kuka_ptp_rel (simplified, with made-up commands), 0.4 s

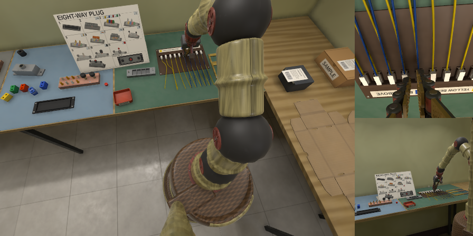R joints 22 6 39 87 3 20 -5, 666 -244 56, 44 -16 -88, 33 94 0, 10. Torso joints 29. Base. Camera 31 161 736, 37 -20 -91, -47 -88 0

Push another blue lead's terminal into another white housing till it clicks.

PTP_REL {A1 9.25, A2 -0.19, A3 1.00, A4 -1.64, A5 11.58, A6 2.06, A7 -19.40}
